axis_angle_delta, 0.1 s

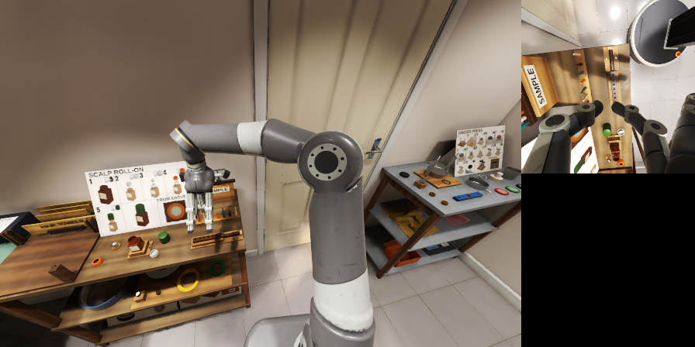R 507 317 216, 0 0 -100, -100 2 0, 13, tips 0 -21 175, 30 125 157, 0 16 177, -30 125 157. Base. Camera 27 150 721, 79 -7 -61, -8 -100 0

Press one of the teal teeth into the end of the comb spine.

position: 1.7 4.1 0.0; rotation: 0.00 0.00 1.00 5.5; gripper: 1.7; thumb: 0.0 -0.1 0.1; index: 0.0 0.1 0.0; middle: 0.0 0.3 0.1; ring: 0.0 0.1 0.0
base: 0.0 0.0 0.0
